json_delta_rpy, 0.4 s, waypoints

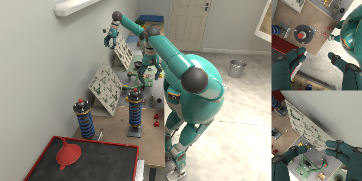R 381 -515 408, 36 6 -93, 17 -98 0, 42, tips 0 -30 129, 12 29 130, -12 29 130. L 338 33 423, 0 0 -100, -100 9 0, 59, tips 0 39 146, 12 -37 147, -12 -38 147. Base. Camera 741 686 895, -36 -73 -58, -90 44 0

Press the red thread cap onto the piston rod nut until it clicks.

{"done": true}
